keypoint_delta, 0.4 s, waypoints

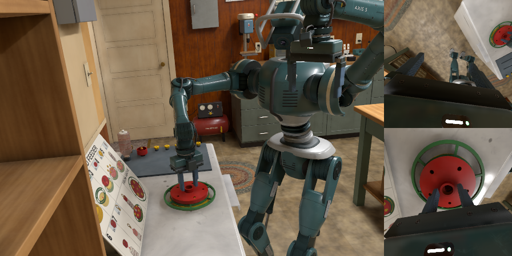R -60 592 1039, 0 100 0, 88 1 48, 44. L 291 209 799, 0 100 0, -67 0 74, 110. Base. Camera 653, -3 34 94, 100 8 0

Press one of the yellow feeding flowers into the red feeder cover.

R486464532501500500500500501 B500500500
